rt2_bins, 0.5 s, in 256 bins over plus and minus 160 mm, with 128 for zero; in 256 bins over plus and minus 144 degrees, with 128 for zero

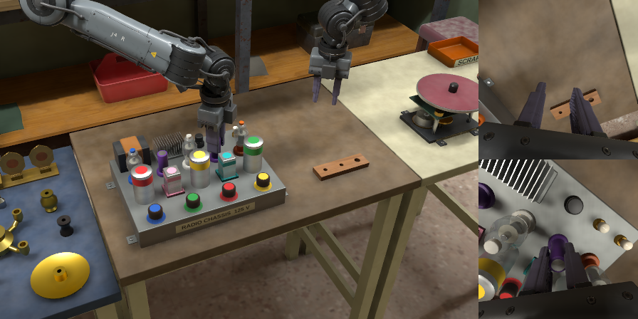R 203 -72 96, 0 0 -100, -71 70 0, 22. L 190 230 143, 0 0 -100, 61 79 0, 36. Base. Camera 1132 -442 880, -70 32 -64, 41 91 2

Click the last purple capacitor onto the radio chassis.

0 128 127 122 128 128 128 255 128 128 128 128 128 128 156 128 128 128
